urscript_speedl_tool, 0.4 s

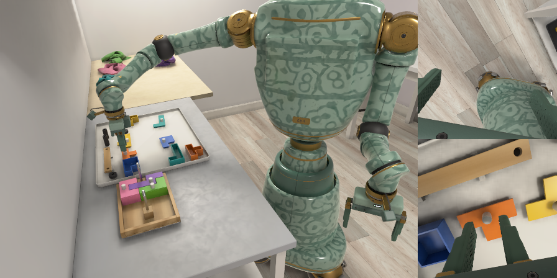R -362 560 947, 0 100 0, -23 0 97, 29. L 401 664 583, 0 100 0, -89 0 46, 110. Base. Camera 1373, -4 51 86, 100 7 0

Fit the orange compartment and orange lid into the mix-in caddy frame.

speedl(in_tool([0.000, -0.001, 0.052, 0.00, 0.00, 0.00]), a=5) # right
rq_move(187) # right
speedl(in_tool([0.000, 0.000, 0.000, 0.00, 0.00, 0.00]), a=5) # left
rq_move(0) # left
set_base([0.000, 0.000, 0.000])
